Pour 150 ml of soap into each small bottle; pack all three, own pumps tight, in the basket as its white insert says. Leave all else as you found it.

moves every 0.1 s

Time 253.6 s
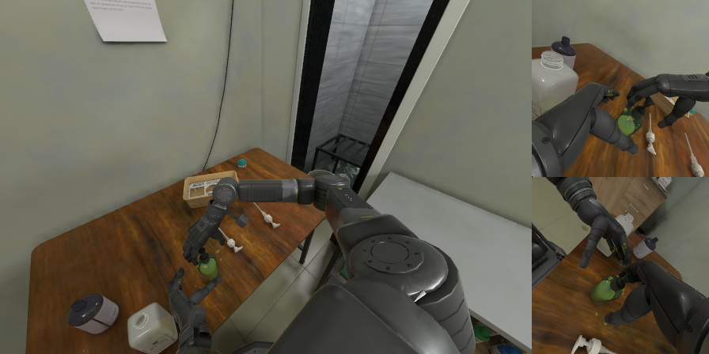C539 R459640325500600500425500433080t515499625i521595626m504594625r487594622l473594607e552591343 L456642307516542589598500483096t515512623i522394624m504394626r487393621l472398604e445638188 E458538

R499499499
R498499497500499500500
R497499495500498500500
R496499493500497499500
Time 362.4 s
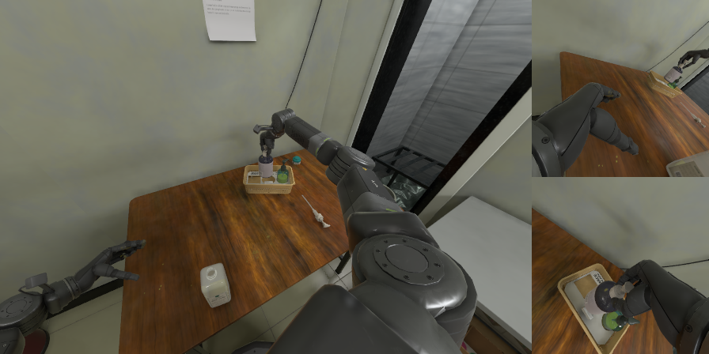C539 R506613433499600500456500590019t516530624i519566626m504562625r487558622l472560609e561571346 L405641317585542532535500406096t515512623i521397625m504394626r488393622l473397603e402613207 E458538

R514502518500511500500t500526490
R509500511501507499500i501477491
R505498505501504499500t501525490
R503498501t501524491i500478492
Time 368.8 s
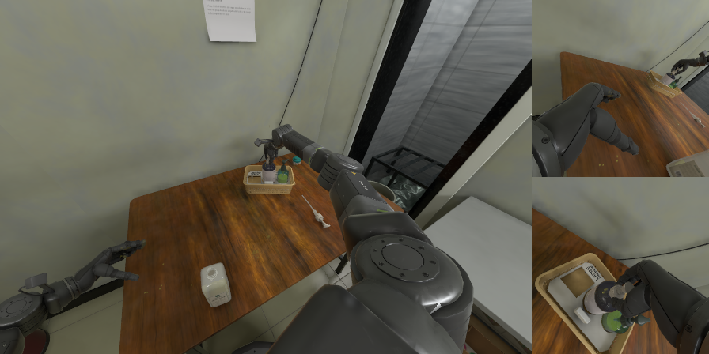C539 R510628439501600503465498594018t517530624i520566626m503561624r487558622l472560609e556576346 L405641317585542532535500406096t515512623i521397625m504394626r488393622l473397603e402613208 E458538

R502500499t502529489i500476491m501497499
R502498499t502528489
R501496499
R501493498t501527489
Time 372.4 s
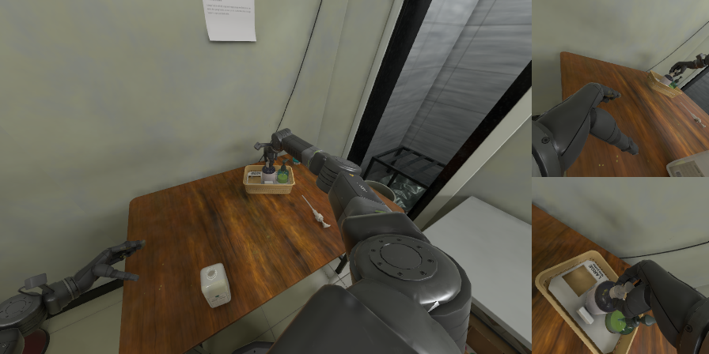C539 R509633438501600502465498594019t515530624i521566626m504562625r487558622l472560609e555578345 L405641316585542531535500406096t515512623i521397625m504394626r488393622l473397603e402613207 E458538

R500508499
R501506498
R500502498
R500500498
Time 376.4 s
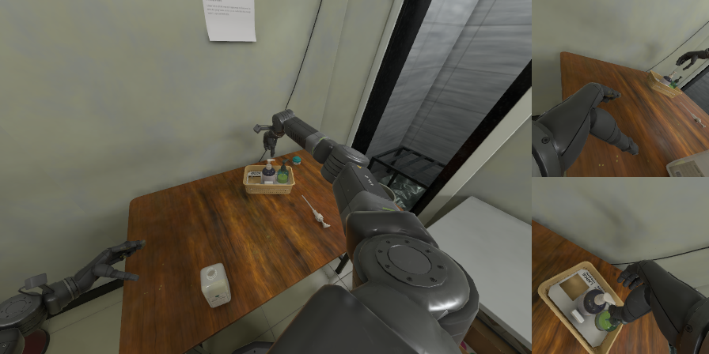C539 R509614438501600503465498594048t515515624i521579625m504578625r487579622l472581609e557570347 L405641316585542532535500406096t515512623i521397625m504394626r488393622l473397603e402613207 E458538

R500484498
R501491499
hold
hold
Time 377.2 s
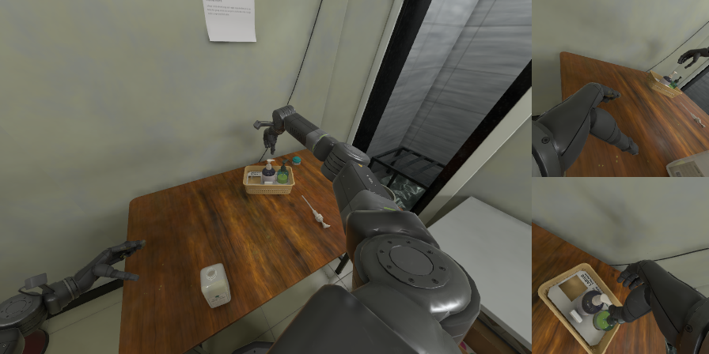C539 R510610439501600503465498594048t515515624i521579625m504578625r487579622l472581609e558569347 L405641317585542532535500406096t515512623i521397625m504394626r488393622l473397603e403613208 E458538

B505470501
B507458501
B509449501
B510444501
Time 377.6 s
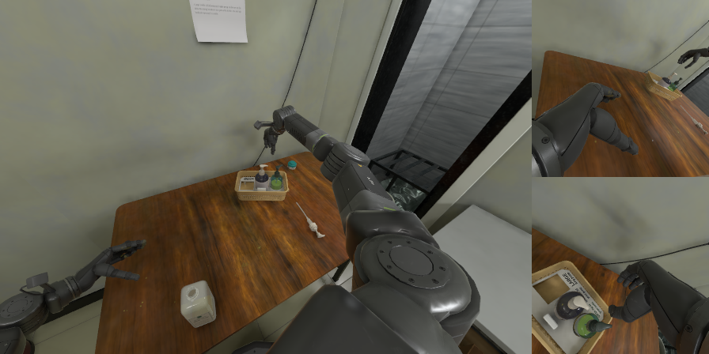C539 R510610441501600502465498594048t515515624i521579625m504578625r487579622l472581609e556569348 L406642320585542531535500406096t515512623i521397625m504394626r488393622l473397603e401614208 E458538

B510444501
B509448501
B508454501
B506464501
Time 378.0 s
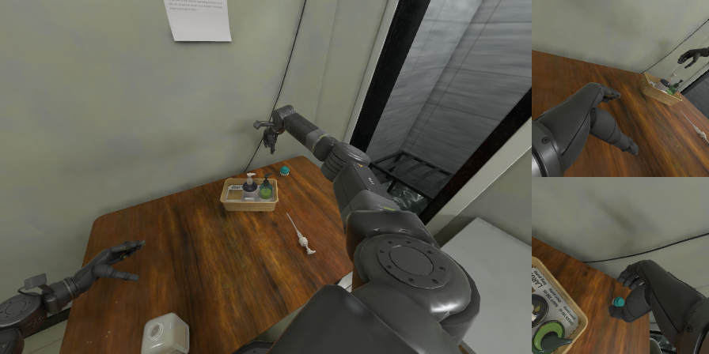C541 R506612437501600502464498593048t515515624i521579625m504578625r487579622l472581609e554570344 L403642315585543532536500407096t515512623i521397625m504394626r488393622l473397603e400614203 E458538

B504476501
hold
hold
hold
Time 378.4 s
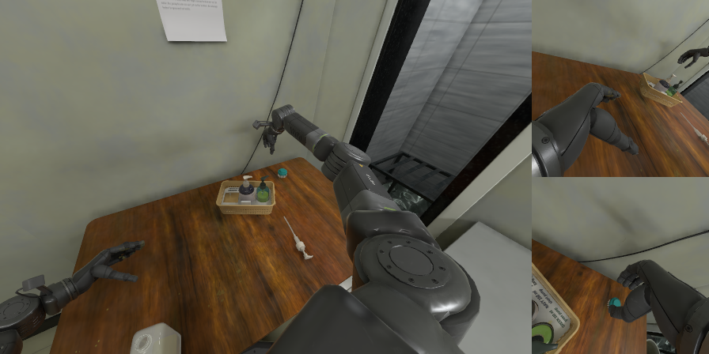C540 R506612438501600502467498594048t515515624i521579625m504578625r487579622l472581609e553571347 L400643319586542530533500406096t515512623i521397625m504394626r488393622l473397603e395615210 E458538

hold
hold
hold
hold
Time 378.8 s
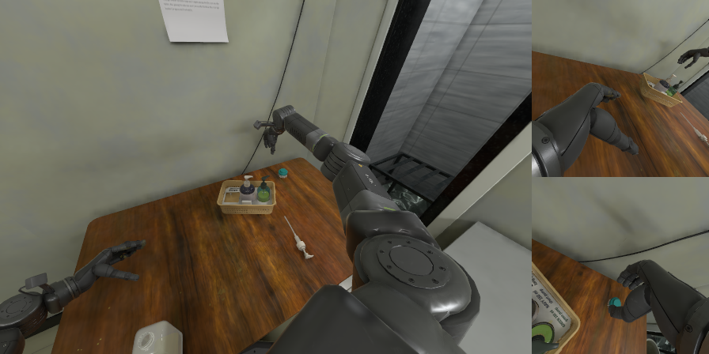C539 R509614439501600502466498594048t515515624i521579625m504578625r487579622l472581609e556573347 L404645318585542531534500406096t515512623i521397625m504394626r488393622l473397603e400617208 E458538

hold
hold
hold
hold
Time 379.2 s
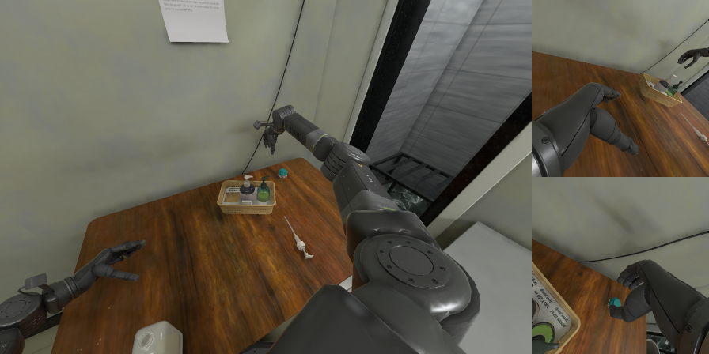C539 R509614439501600502466498594048t515515624i521579625m504578625r487579622l472581609e556573347 L404645317585542531534500406096t515512623i521397625m504394626r488393622l473397603e400617208 E458538

Rt500499500i500501500
Rt500494501i499508501m501491497r500494498l500499500
Rt500484501i497518501m501474480r501477488l503484498
Rt500477500i495523499m502468461r502465468l506463482
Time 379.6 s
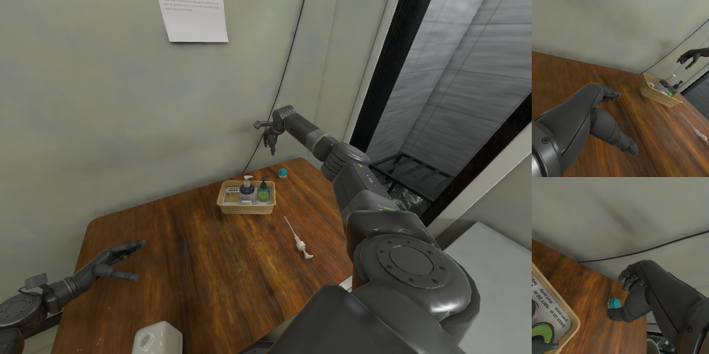C539 R509614439501600502466498594056t515504626i519592627m504559613r488562614l474570608e556573347 L404645317585542531534500406096t515512623i521397625m504394626r488393622l473397603e400617208 E458538

Rt500479498i495518497m502478456r503469455l506460460
Rm501491471r502485459l505478455
Rm500499489l501495470
Rm500499496l500501491
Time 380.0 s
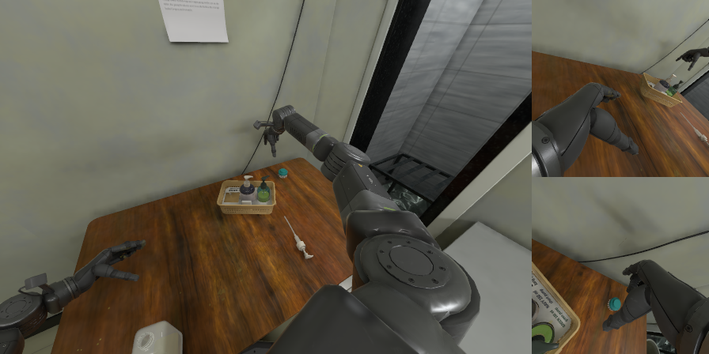C539 R509614439501600502466498594072t515488623i515605624m506544576r490540568l479539562e556573347 L404645317585542531534500406096t515512623i521397625m504394626r488393622l473397603e400617208 E458538

Rr500501497l500500498
Rl500500498
Rl500500498e497505500
Re494510500
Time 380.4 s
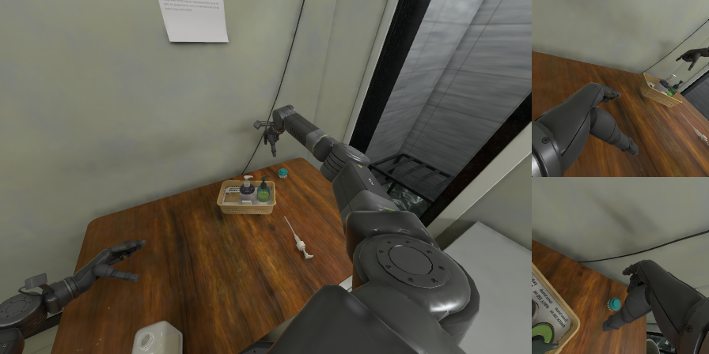C539 R509614439501600502466498594072t515488623i515605624m506543574r490540566l479539560e556573347 L404645317585542531534500406096t515512623i521397625m504394626r488393622l473397603e400617208 E458538

Re492514499
Re491513499
Re491513499
Re489513499
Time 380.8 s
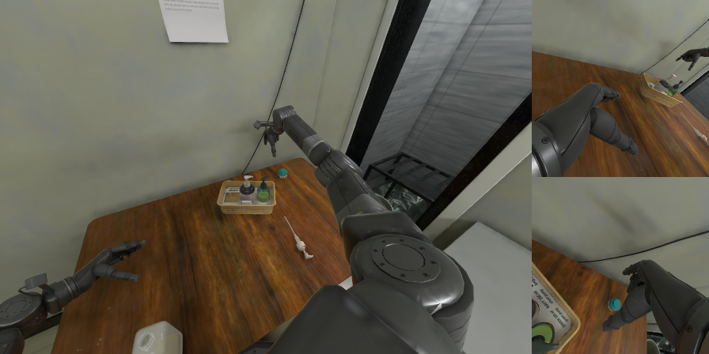C539 R509614439501600502466498594072t515488623i515605624m506543574r490540566l479539560e553579346 L404645317585542531534500406096t515512623i521397625m504394626r488393622l473397603e400617208 E458538

Re488513499
Re487512498
Re487512498
Re486511498
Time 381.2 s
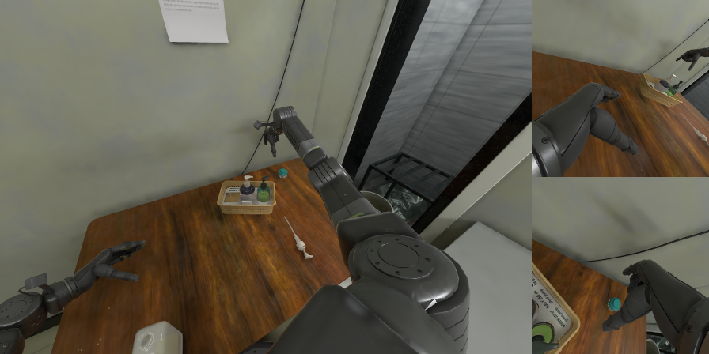C539 R509614439501600502466498594072t515488623i515605624m506543574r490540566l479539560e549584346 L404645317585542531534500406096t515512623i521397625m504394626r488393622l473397603e400617208 E458538

Re485510498
hold
Re493503499
hold
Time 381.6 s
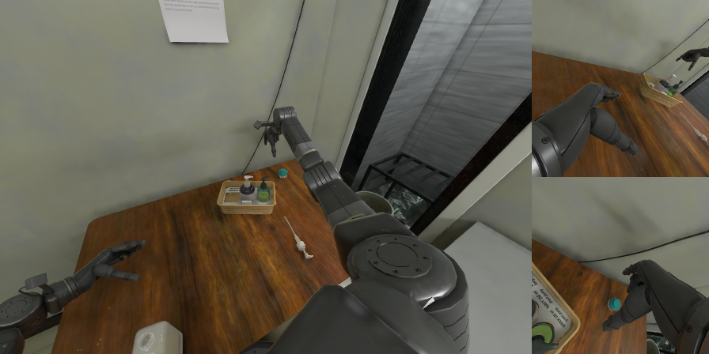C539 R509614439501600502466498594072t515488623i515605624m506543574r490540566l479539560e545587345 L404645317585542531534500406096t515512623i521397625m504394626r488393622l473397603e401617208 E458538

hold
hold
R501498495501498500500t500508502i500493502
R503498489501495499500t500513502i500487502
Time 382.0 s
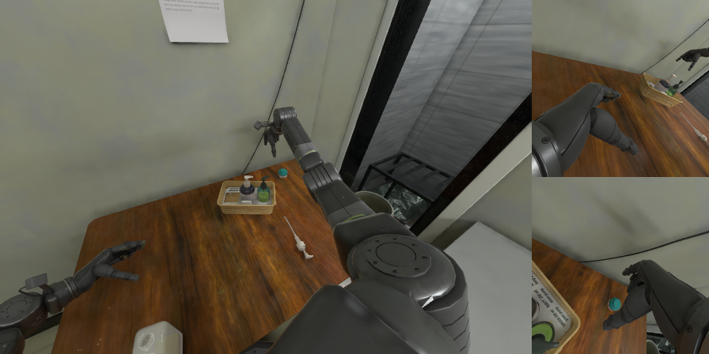C539 R509614438501600503464498593066t515491624i515602625m506543574r490540566l479539560e545588345 L404645317585542531534500406096t515512623i521397625m504394626r488393622l473397603e401617208 E458538

R505498481502492499500t500516501i500484501
R508498475502489499500t500512500i500488500
R510499468502485499500t500509500i500490500
R511498463503482498500t500505500i500495500
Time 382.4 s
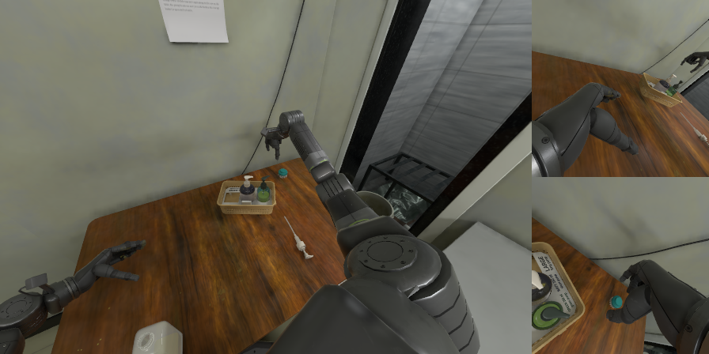C539 R512614428502600507449496586042t515507625i515585626m506543574r490540566l479539560e555595341 L404645317585542531534500406096t515512623i521397625m504394626r488393622l473397603e401617208 E458538

R511499460503481498500t500506500i500496500
R511501460503481498500t500504500i500497500
R512505459503481499500
R513508458503481499500t500504500i500494500
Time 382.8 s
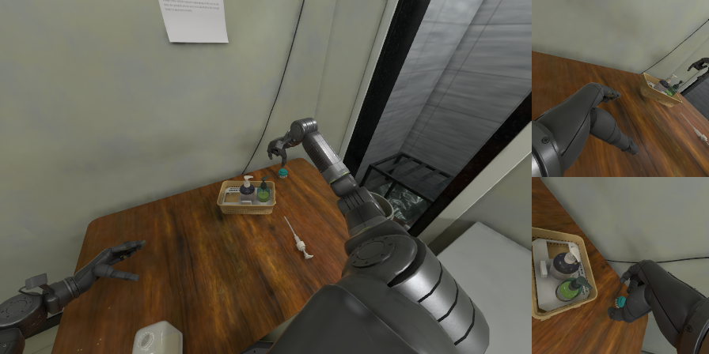C539 R517616412503599513428493569036t515511625i515581626m506543574r490540566l479539560e570600333 L404645317585542531534500406096t515512623i521397625m504394626r488393622l473397603e400617208 E458538

R514512456503481498500t501518498i501481497m500500497r500500498l500501498
R514514455503481498500t500502500i500497500m500501500r500499500l500501500
R514516455502481498500t500496500i500507500m500500501r500500501e528514469
R513517455502481498500r500500501
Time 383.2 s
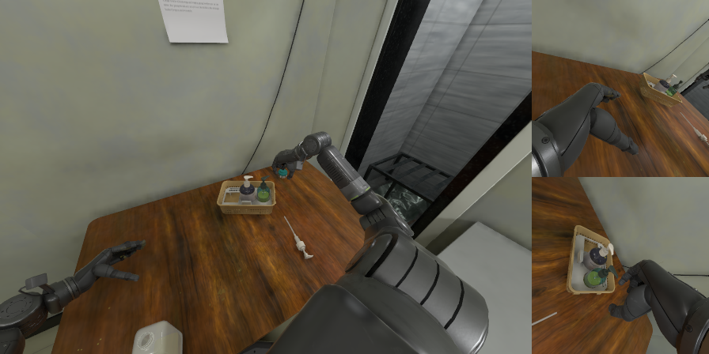C539 R522622395502598518412493548031t515515624i515578625m506543574r490540566l478539560e584605321 L403645318585542531534500406096t515512623i521397625m504394625r488393622l473397603e400617209 E458538

R513518455503481498500i500506500
R514518455503481498500
R514517456503481499500
R514518455502481499500
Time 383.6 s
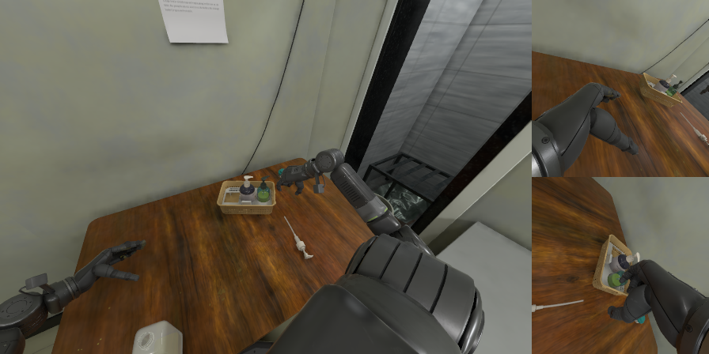C540 R524624375498597523403493523035t515513624i515581625m506543575r490540566l478540560e588606304 L399640316585542531534500406096t515512623i521397625m504394626r488393622l473397603e396612207 E458538

R514519457502482498500
R514522458503482498500
R513524459503481498500
R512527460503481498500
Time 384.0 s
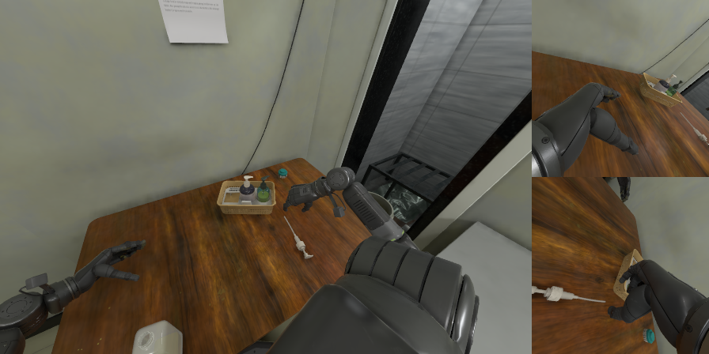C540 R529633358495596526400495497035t515513624i515581625m506543575r490540566l478540560e593611289 L399640316585542531534500406096t515512623i521397625m504394626r488393622l473397603e396612207 E458538

R511528462503481498500
R511529463503482498500
R510526467502484498500
R508522471502486498500e503502476
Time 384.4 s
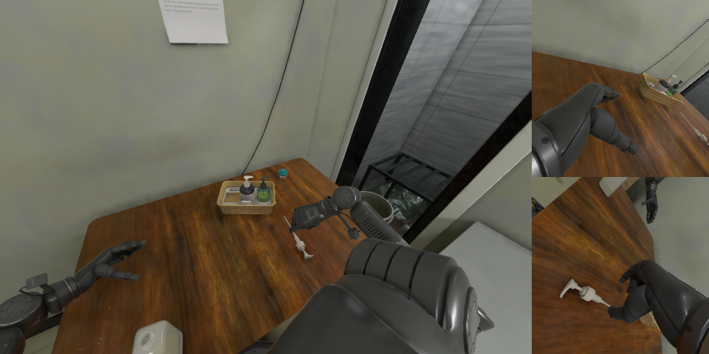C540 R533645344491595529404498473035t515513624i515581625m506543575r490540566l478540560e596612276 L399640316585542531534500406096t515512623i521397625m504394625r488393622l473397603e396612207 E458538

R506516479501489499500
R503510487501493499500
R502505494
hold
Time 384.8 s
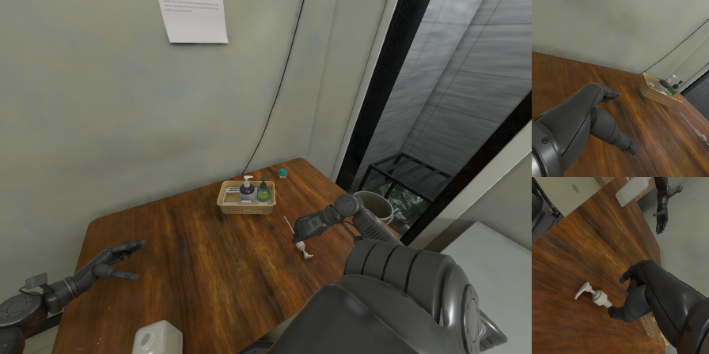C539 R539653342489595529406500465035t515513624i515581625m506543575r490540566l478540560e601617274 L403645318585542531534500406096t515512623i521397625m504394626r488393622l473397603e400617209 E458538

hold
R499499500
hold
hold
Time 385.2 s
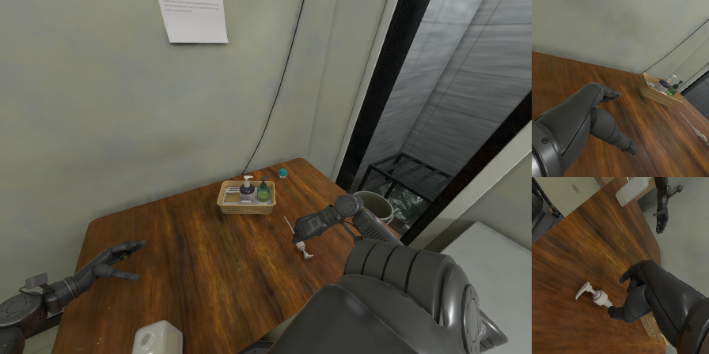C539 R539653342489595529406500465035t515513624i515581625m506543575r490540566l479540560e601617273 L403645318585542531534500406096t515512623i521397625m504394625r488393622l473397603e400617209 E458538

hold
hold
R499500501
hold
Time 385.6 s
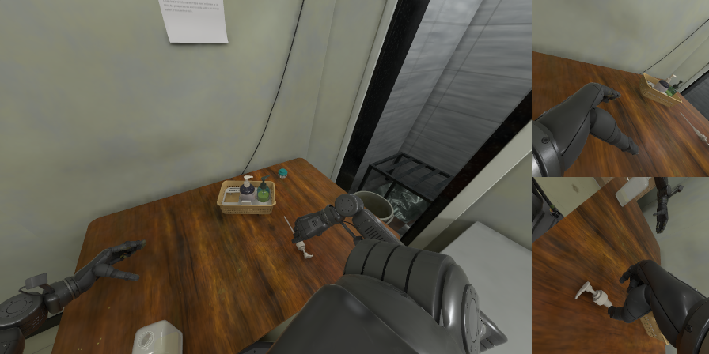C539 R539654342489595529406500465035t515513624i515581625m506543575r490540566l478540560e601617274 L403645318585542531534500406096t515512623i521397625m504394626r488393622l473397603e400617209 E458538

hold
R499499500
hold
hold
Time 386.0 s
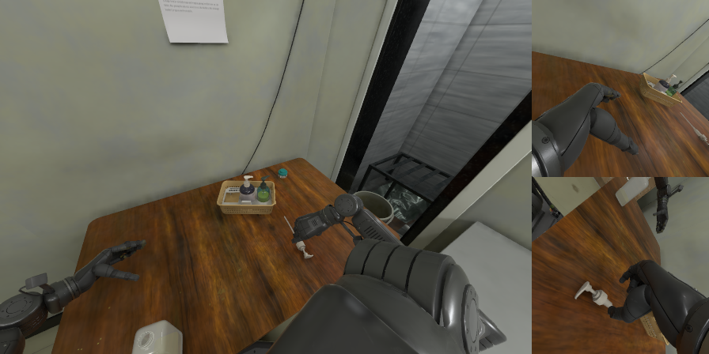C539 R539654343489595529406500465035t515513624i515581625m506543575r490540566l479540560e600617274 L403645318585542531534500406096t515512623i521397625m504394626r488393622l473397603e400617209 E458538

R500503500
R500507501
R501512502500501500500
R502516502500502500500t500503500i500497500
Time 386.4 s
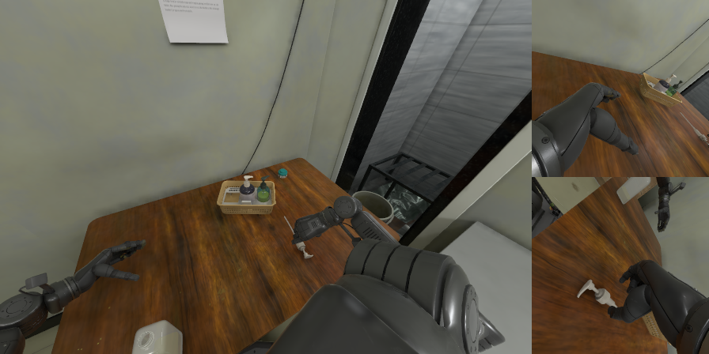C539 R539657343489595529406500466035t515513624i515581625m506543575r490540566l478540560e600617273 L403645318585542531534500406096t515512623i521397625m504394626r488393622l473397603e400617209 E458538

R502520502500503500500t500505500i500496500m500500499l500500499
R501522502t501512499i501490499m500500497r500500498l500500498
R500520501t500503500i500497500m500501500r499500500l500499500
R500516500t500497500i500502500m500500501r500500501
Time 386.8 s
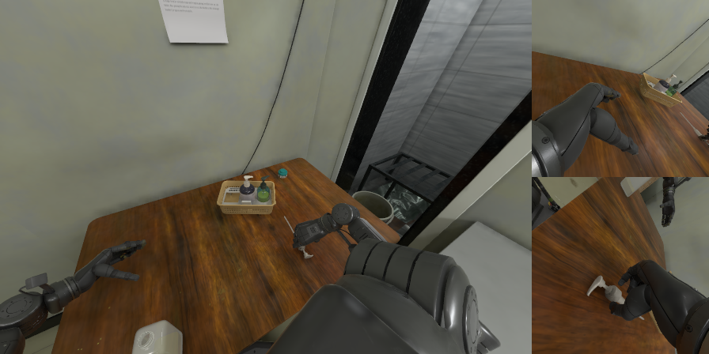C539 R540666344490595529405500468024t515520624i516575625m506544573r490540565l478539559e598620272 L403645318585542531534500406096t515512623i521397625m504394626r488393622l473397603e400617209 E458538

R500511500r500500501
R499507500
R499503500
hold
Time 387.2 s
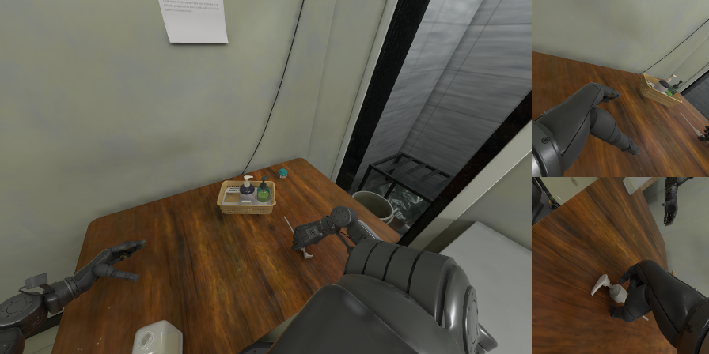C539 R540669344490595529405500468031t515515624i515578625m506543574r490540566l478539560e597620271 L403645318585542531534500406096t515512623i521397625m504394626r488393622l473397603e400617209 E458538

hold
Rt500504500i500498500
Rt500506500i500495500
hold
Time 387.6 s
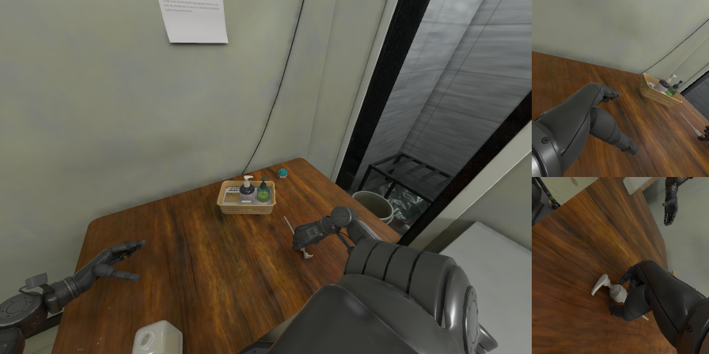C539 R540669344490595529405500468025t515519624i515575625m506543574r490540566l478539560e597620271 L403645318585542531534500406096t515512623i521397625m504394626r488393622l473397603e400617209 E458538

Rt500505500i500496500
Rt500504500i500496500
Rt500504500i500496500
Rt500504500i500496500
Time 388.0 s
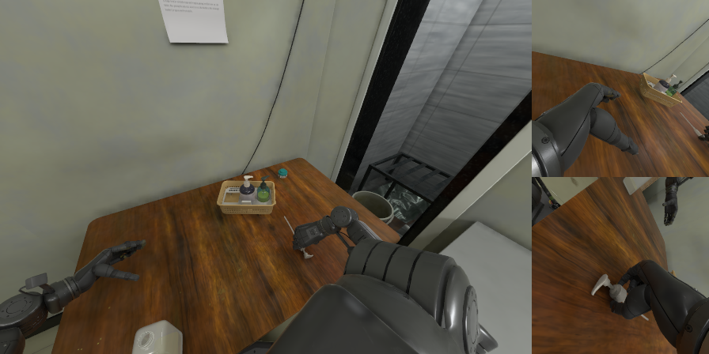C539 R540669344490595529405500468018t515524624i516571625m506543574r490540566l478539560e597620271 L403645318585542531534500406096t515512623i521397625m504394626r488393622l473397603e400617209 E458538

Rt500504500i500496500
Rt500504500i499496500
Rt500501500i500499500
Rt501508498i501492498m500500499r500500499l501501499
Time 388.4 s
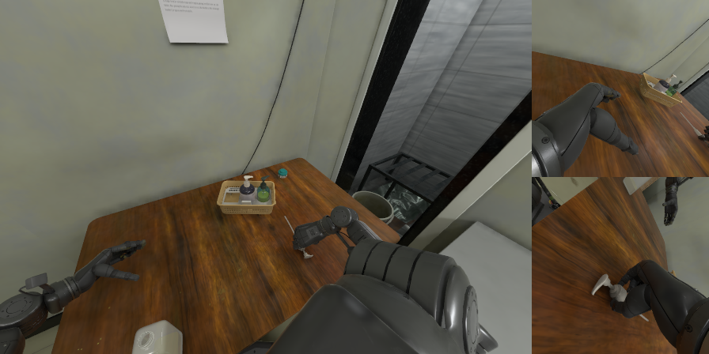C539 R540669344490595529405500468016t515526625i515570626m506543574r490540566l478539560e597620271 L403645318585542531534500406096t515512623i521397625m504394626r488393622l473397603e400617209 E458538

Rt501516495i502484495m500500497r500500497l501501497
Rt502521493i503480493
Ri502481494m500500497r500500497l501500497
Ri502480494m500500497r500500497l501500498
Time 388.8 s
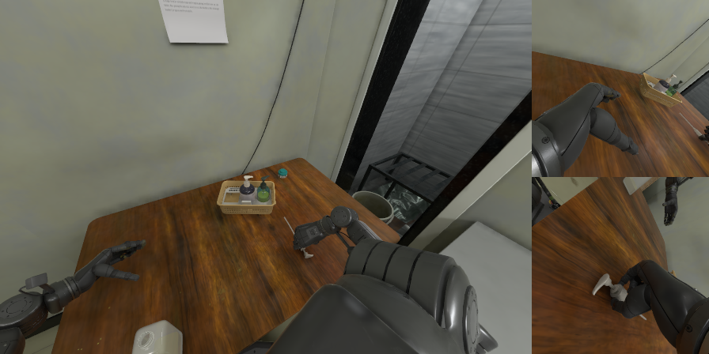C539 R540669344490595529405500468012t516528624i516568625m506543571r490540563l479539556e597620271 L403645318585542531534500406096t515512623i521397625m504394626r488393622l473397603e400617209 E458538

Rm500500497l500500498
Rm500500497r500500497l500500498
hold
Rt501519494m500500497r500501497l500501498 E508506
